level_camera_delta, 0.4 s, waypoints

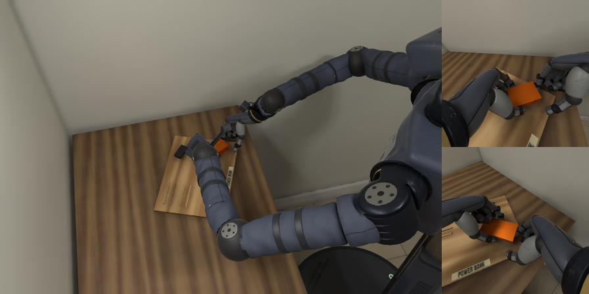R 14 1161 940, -28 82 -50, -66 22 72, 23, tips 15 20 124, 15 74 126, 6 43 75, -10 40 66, -22 39 60. L -46 1164 921, 37 87 34, 68 0 -73, 29, tips 15 -16 124, 15 -74 125, 6 -45 63, -10 -42 56, -22 -42 51. Base. Camera 1192, -1 78 63, 100 1 0

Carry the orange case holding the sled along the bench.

R508490508500500500499t500500500i501499499m500500500r500500500l501500500 L500480490500500500486t502477495i503521495m500500500r500500500l500500500 B500500499
